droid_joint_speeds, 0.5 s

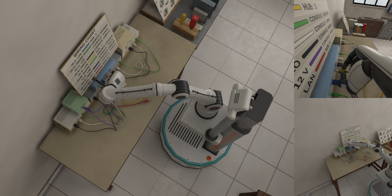R joints -37 41 56 -83 119 108, 709 244 123, 46 -10 -88, -21 -98 0, 0, tips 22 51 154, 26 80 157, 10 64 89, -14 61 79, -31 60 72. Torso joints 375. Base. Camera 186 834 1973, 13 -31 -94, -85 -52 6

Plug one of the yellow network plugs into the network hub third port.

[-0.01, -0.04, 0.07, 0.02, -0.02, 0.04, 1.00, -0.005, -0.013, 0.008, -0.003, 0.014, 0.009, 0.000, 0.000, -0.002, 0.000, 0.000, 0.000, 0.000, 0.000, 0.000, 0.000, 0.000, 0.000, 0.000]
